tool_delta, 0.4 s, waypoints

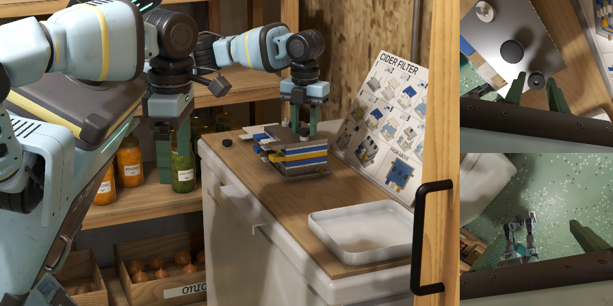R -100 446 1144, 0 100 0, -17 0 -99, 110. L 164 615 1775, -1 100 0, 87 1 -49, 37. Base. Camera 748, -1 35 94, 100 3 0

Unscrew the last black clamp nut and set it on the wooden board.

R500500500 L500500500500500610500 B500500500
